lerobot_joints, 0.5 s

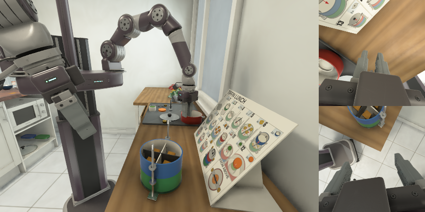R joints -5 33 27 71 28 49 -99, 536 -70 1119, 3 36 -93, 100 -9 0, 94. L joints 34 44 24 87 1 25 -42, 413 422 990, 1 0 -100, -14 -99 0, 20. Torso joints 876. Base. Camera 872 -117 1250, -75 59 -30, 61 79 1
{"right_j1.pos": -4.5, "right_j2.pos": 33.3, "right_j3.pos": 26.9, "right_j4.pos": 71.1, "right_j5.pos": 28.4, "right_j6.pos": 48.7, "right_j7.pos": -99.2, "right_grip.pos": 100, "left_j1.pos": 33.6, "left_j2.pos": 43.6, "left_j3.pos": 24.0, "left_j4.pos": 86.5, "left_j5.pos": 0.6, "left_j6.pos": 25.3, "left_j7.pos": -42.3, "left_grip.pos": 21, "t1.pos": 876.1, "forward.pos": 0.0, "left.pos": 0.0, "turn_left.pos": 0.0}

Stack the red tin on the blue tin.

{"right_j1.pos": -4.5, "right_j2.pos": 33.4, "right_j3.pos": 26.9, "right_j4.pos": 71.0, "right_j5.pos": 28.3, "right_j6.pos": 48.7, "right_j7.pos": -99.1, "right_grip.pos": 100, "left_j1.pos": 49.0, "left_j2.pos": 47.4, "left_j3.pos": 24.2, "left_j4.pos": 83.5, "left_j5.pos": -0.9, "left_j6.pos": 24.7, "left_j7.pos": -40.2, "left_grip.pos": 21, "t1.pos": 876.0, "forward.pos": 0.0, "left.pos": 0.0, "turn_left.pos": 0.0}
